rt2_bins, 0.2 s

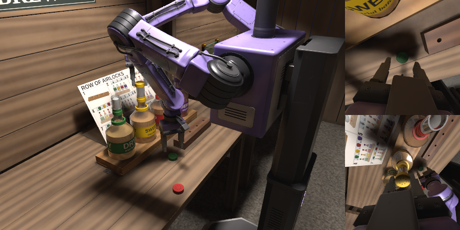R 501 67 302, 0 0 -100, -79 -61 0, 40. L 330 80 62, 0 0 -100, -54 -84 0, 62. Base. Camera -190 795 671, 52 -72 -46, -81 -58 -1

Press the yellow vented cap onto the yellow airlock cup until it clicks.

0 128 128 122 128 128 128 255 128 128 128 128 128 128 85 128 128 128
